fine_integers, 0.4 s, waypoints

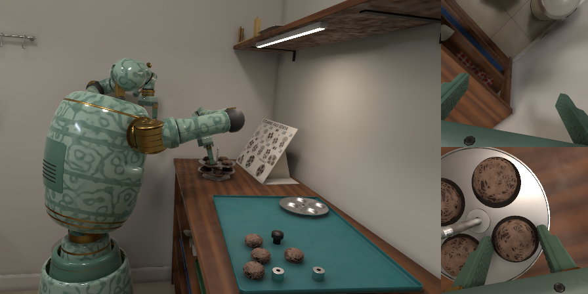R 549 -112 92, 19 -18 -96, -65 -76 1, 56. L 445 263 241, 0 0 -100, 0 100 0, 110. Base. Camera -511 -1144 450, 72 67 -19, 69 -72 6
54915,-11171,9229,28325,-10471,3746,5631,44516,26251,24061,13,-31405,2,11000,0,0,0

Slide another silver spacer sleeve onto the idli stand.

54947,-11241,10560,28339,-10619,3726,5631,44515,26251,24062,14,-31412,2,11000,-25,18,-3
